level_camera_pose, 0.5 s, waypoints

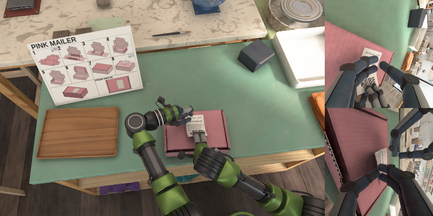R 111 857 294, -3 56 83, -2 -83 56, 0, tips 0 -7 144, 12 6 146, -12 5 147. L 80 838 373, 65 71 29, 64 -71 29, 2, tips 0 9 144, 12 -9 146, -12 -9 146. Base. Camera 1828, -3 90 44, 100 3 0
R528714323497556583498417556000t500500500i500500500m500500500 L520710343565571529564429529002t500500500i500500500m500500500 B500500500

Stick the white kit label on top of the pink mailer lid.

R528715323497558582498418558000t500508496i500489495m500489495 L528719344565571529564429529004t500502501i500499501m500499501
